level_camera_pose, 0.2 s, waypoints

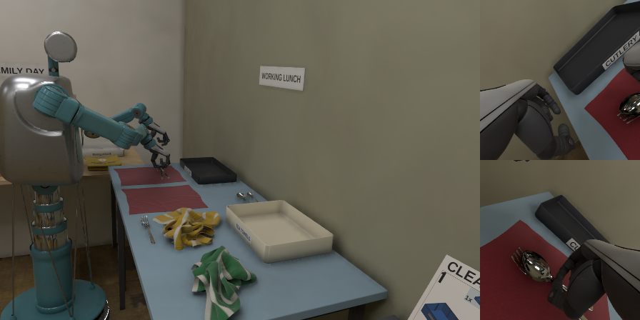R -375 531 1849, 0 100 0, 94 0 35, 0, tips 19 36 106, 19 51 108, 7 44 64. L -421 448 2004, 0 100 0, -92 0 -39, 11, tips 17 -28 106, 18 -66 108, 7 -44 74. Base. Camera 551, 1 24 97, 100 -5 0
R406633712500600500594500535000t500500500i500500500m500500500 L395612751500600500408500461011t500500500i500500500m500500500 B500500500

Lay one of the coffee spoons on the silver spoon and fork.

Rt500498500i499503500 L395612751500600500408500461012i501500500m500500499
